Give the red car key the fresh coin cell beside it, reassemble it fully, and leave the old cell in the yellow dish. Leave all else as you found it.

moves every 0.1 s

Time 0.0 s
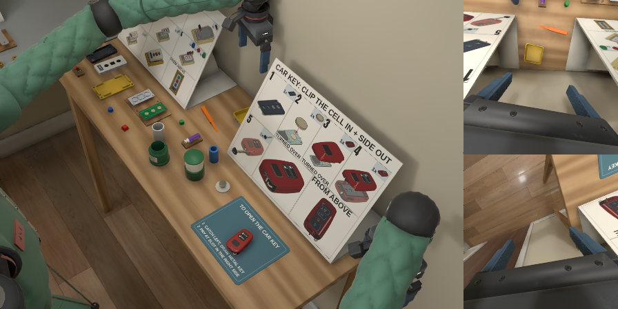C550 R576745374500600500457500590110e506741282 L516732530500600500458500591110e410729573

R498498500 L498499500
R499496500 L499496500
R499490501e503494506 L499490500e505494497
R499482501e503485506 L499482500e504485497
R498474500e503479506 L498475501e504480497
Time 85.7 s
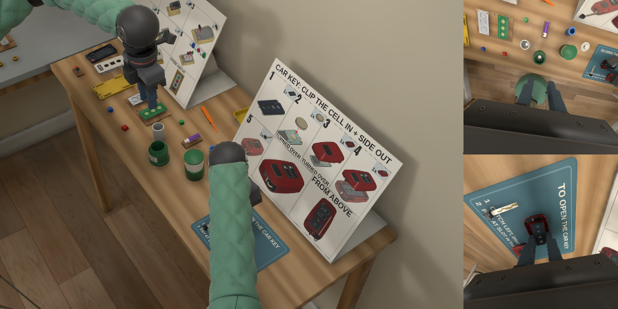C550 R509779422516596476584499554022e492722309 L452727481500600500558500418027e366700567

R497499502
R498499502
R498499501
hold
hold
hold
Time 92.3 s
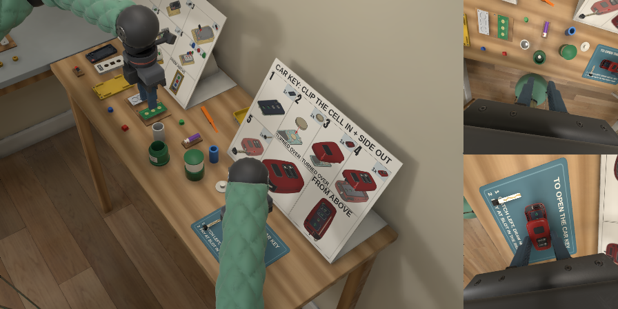C550 R510776419500600500584500554039e488724294 L452727481500600500558500418027e366700567

hold
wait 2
R495498506
R491499512
R490501514
R493503510
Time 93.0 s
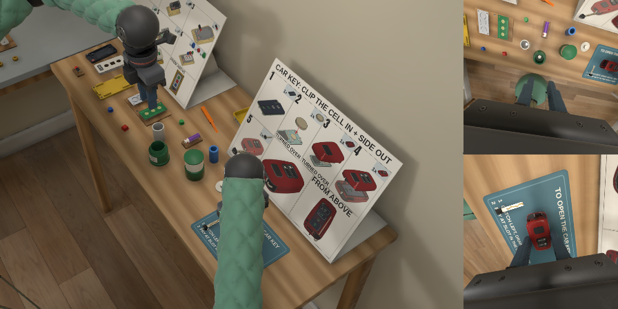C550 R508776423500600500584500554039e489725298 L452727481500600500558500418027e366700567

R496504505
R498506502
R499505500
R499504499
R499504499
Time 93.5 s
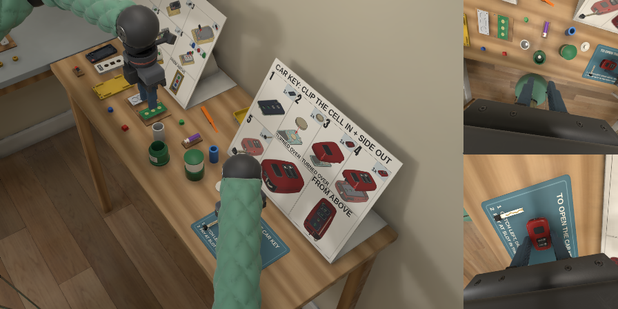C550 R507779424500600500584500554039e489727299 L452727481500600500558500418027e366700567

R499506499
R499507499
R499509500
hold
R499509499
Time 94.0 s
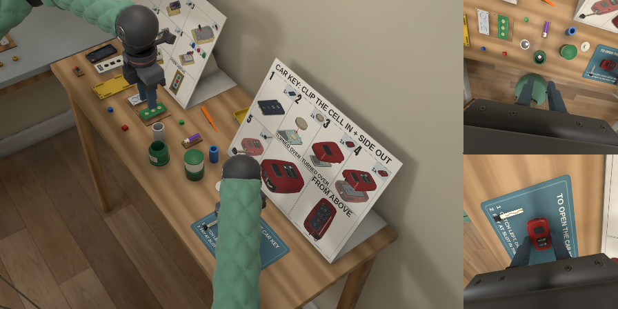C550 R507779424501600501584499554039e489727299 L452727481500600500558500418027e366700567

hold
hold
R499496499502499502500 L509507485505500493500
R499484498506499505500 L519516471510500486500
R500475497516499512500e493505480 L527523457514501481500
R501472496526499518500e486514465 L530524451517500477500
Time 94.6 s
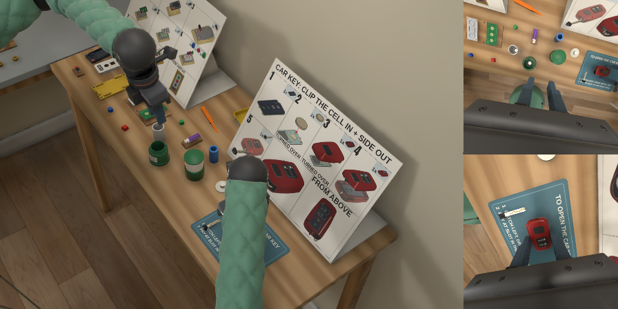C550 R507776424495600506584500555039e487728294 L458732474512599509558500418027e375701562

R502474495532499521500e482522461 L533526446518500475500
R501477495532499521500e481527466 L533526447517500475500
R502480497529499519500e484527476 L532528448517501475500
R502484498522499515500 L529528452516501476500
R501491500513499509500 L523528460513501480500
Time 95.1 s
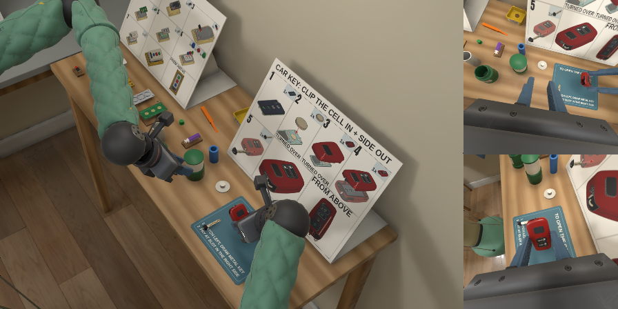C550 R508764422462575555582501557039e479738278 L476748445554575539558501418027e403701541

R499495501 L516527467510500484500
L510525475508500489500
L506526479506500491500
L503528482505500493500
L502531484504500494500
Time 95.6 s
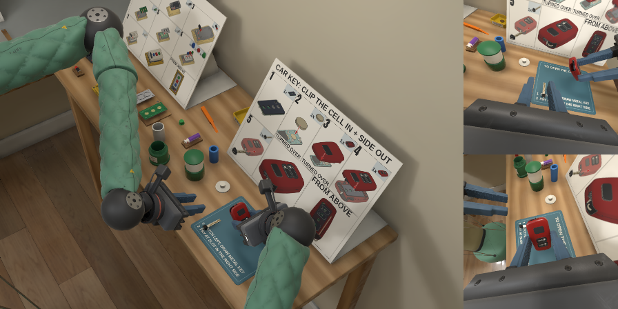C550 R509763422459571558582500558039e478740277 L482761432567558547558500418027e418708525

L502530485504500495500
R499498500 L501527486503500495500
L499516491
hold
hold
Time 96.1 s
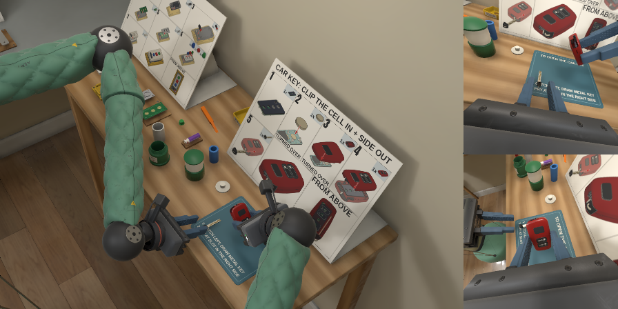C550 R509763422459571558582500557039e478740277 L484773425570550550558500419027e422714517

hold
L499499500
hold
L499499501
L499499501
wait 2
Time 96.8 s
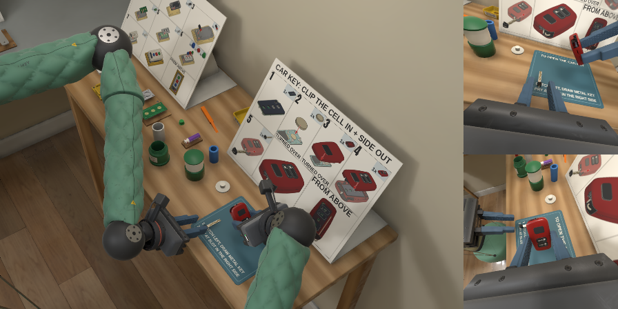C550 R509763422459571558582500557039e478740277 L484774426570550550558500419027e422714517

L501505502501499499500
L502511503501498499500
L503513504
L504511504
L502506503
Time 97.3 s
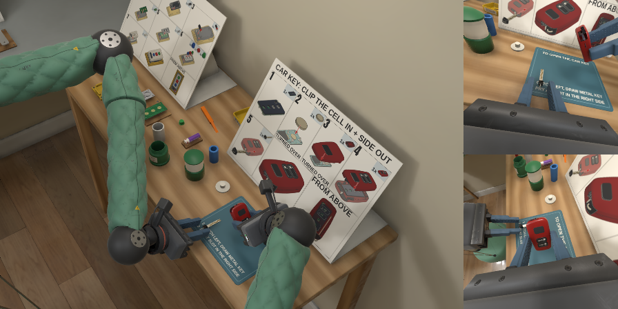C550 R509763422459571558582500557039e478740277 L485779427570549552559500420027e423717517

hold
hold
L499498500500500500492
hold
hold
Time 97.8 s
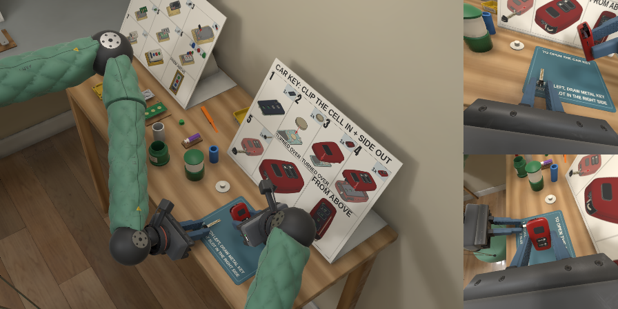C550 R509763422459571558582500557039e478740277 L486779427570549552559501420019e423717517

L499498501499500500492
hold
L498499500500500500495
hold
L499499500
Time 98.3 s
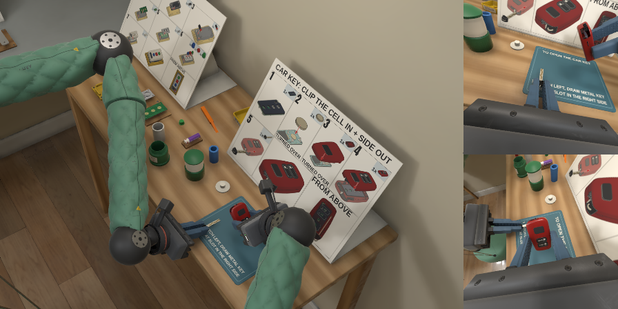C550 R509763422459571558582500557039e478740277 L486779427570550552559500420008e422717517

hold
L499499501500500500497
L499499501500500500497
L499499500500500500497
L499498500500500500497
L499496500499500500497
L500483501496501502497
L501470503492503504497e489485519
L505468507482508510497
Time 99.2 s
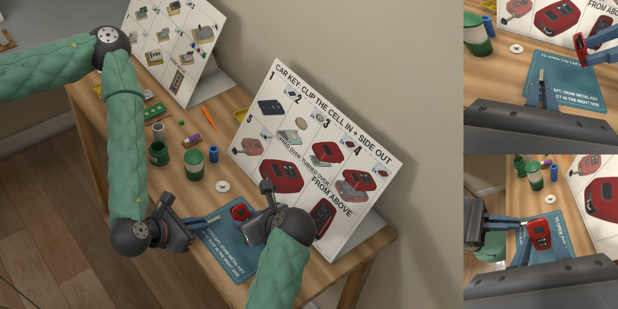C550 R509763422459570558582500557039e478740277 L486774428569554548558498419008e420714520

L508472510471513516497
L508475511465515519497
L507475510464516519497
L507475508466515518500
L507474508468514517500
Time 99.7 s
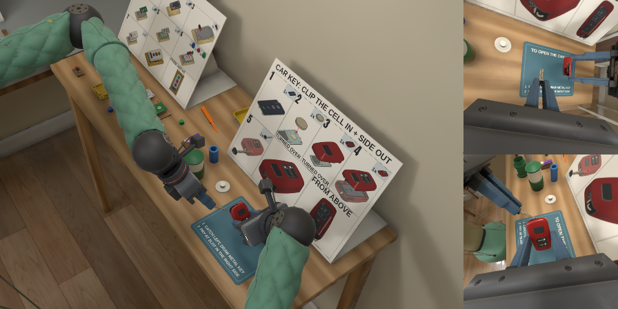C550 R509763422459571558582500557039e478740277 L490761432551586492543466416008e399717545

L505476507470513516500
L504476507471513515500
L504475508471513515500
L504476508472512515497
L505480505474511514497
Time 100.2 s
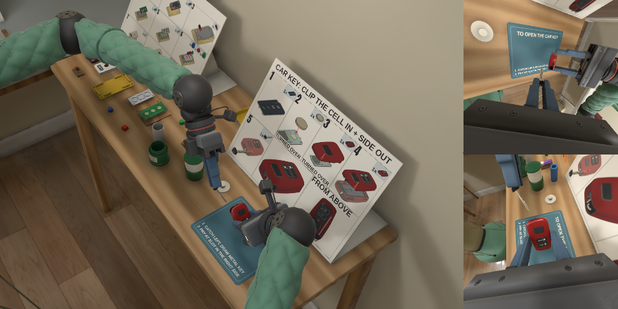C550 R509763422459571558582500557039e478740276 L493748436520578441539438431008e390729551

L506486502478509512497
L506497496487506507497
L506506492494503503497
L503506493
L500502498500499499497
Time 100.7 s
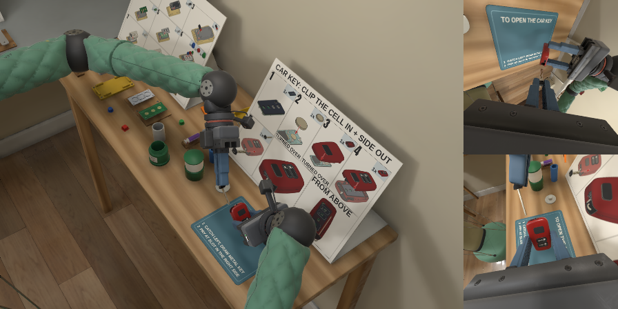C550 R509763422459571558582500558039e478740276 L496747434505565424541429442008e393739546

hold
L498499501500500500497
hold
hold
hold
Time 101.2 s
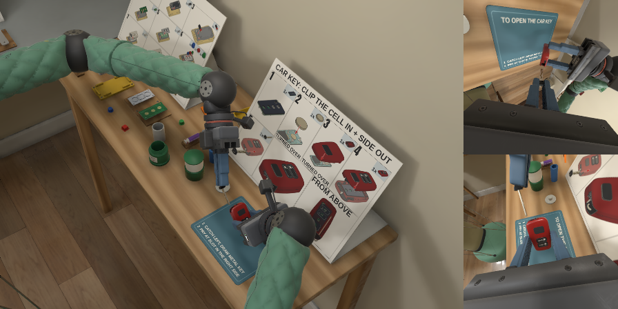C550 R509763422459571558582500557039e478740276 L496747434505565424541429442008e392739546

L499498500
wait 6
L498498501
hold
hold
hold
L499499499
